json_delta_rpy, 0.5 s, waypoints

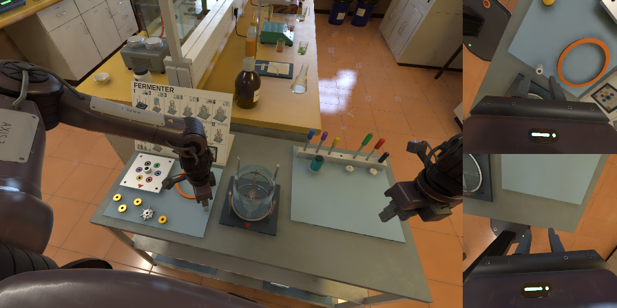R 431 -279 271, 0 0 -100, 36 -93 0, 34. L 422 211 102, 0 0 -100, 82 58 0, 38. Base. Camera 130 22 748, 60 19 -78, 29 -96 0

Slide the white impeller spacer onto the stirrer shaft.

{"right": {"position": {"x": -0.6, "y": -0.4, "z": 0.2}}, "left": {"position": {"x": 0.0, "y": 0.2, "z": -13.9}, "rotation": {"roll": 0.0, "pitch": -0.3, "yaw": 0.0}}, "base": {"forward": 0.0, "left": 0.1, "turn_left": 0.0}}
